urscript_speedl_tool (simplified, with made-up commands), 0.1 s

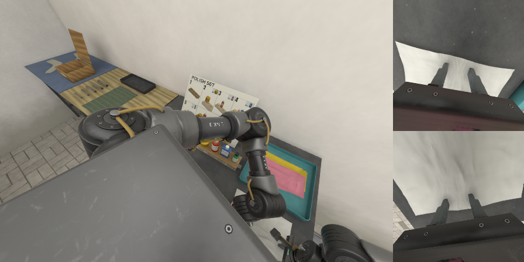R 325 696 -56, 0 100 0, 56 0 83, 47. L 160 696 71, 0 100 0, 57 0 82, 47. Base. Camera 709, 0 78 63, 100 0 0

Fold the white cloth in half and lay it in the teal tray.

right: speedl(in_tool([0.002, -0.005, -0.007, 0.00, -0.03, 0.00]), a=5)
right: rq_move(165)
left: speedl(in_tool([0.001, -0.003, 0.000, 0.03, -0.02, 0.01]), a=5)
left: rq_move(165)
set_base([0.000, 0.000, 0.00])
